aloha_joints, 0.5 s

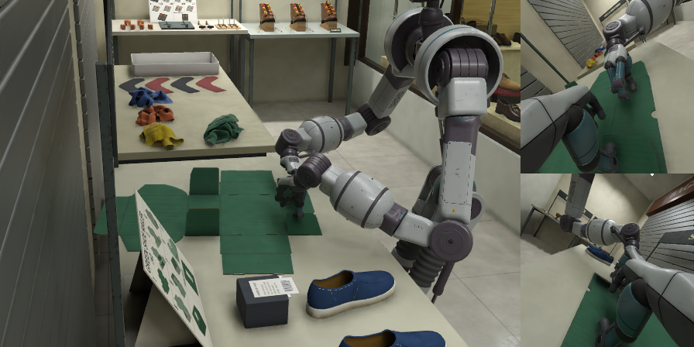R joints 16 42 -30 111 99 -58 -74, 427 -68 26, 0 49 -87, -1 87 49, 38, tips 23 17 137, 23 97 142, 9 54 93. L joints 12 25 -23 123 44 -69 -26, 472 42 38, 8 -13 -99, -50 85 -15, 34, tips 23 -20 140, 23 -96 141, 8 -54 93. Torso joints 545. Base. Camera 693 1938 945, -6 -92 -38, -100 5 3
[0.205, 0.443, -0.393, 2.140, 0.772, -1.197, -0.458, 0.29, 0.023, -0.020, 0.140, 0.023, -0.096, 0.141, 0.008, -0.054, 0.093, 0.280, 0.729, -0.528, 1.929, 1.724, -1.011, -1.292, 0.32, 0.023, 0.017, 0.137, 0.023, 0.097, 0.142, 0.009, 0.054, 0.093, 0.545, 0.000, 0.000, 0.000]

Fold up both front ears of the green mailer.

[0.241, 0.583, -0.309, 2.129, 1.211, -1.218, -0.765, 0.29, 0.023, -0.019, 0.140, 0.023, -0.096, 0.141, 0.008, -0.054, 0.093, 0.274, 0.740, -0.511, 1.938, 1.759, -1.015, -1.301, 0.39, 0.023, 0.008, 0.137, 0.023, 0.096, 0.141, 0.009, 0.054, 0.093, 0.545, 0.000, 0.000, 0.000]
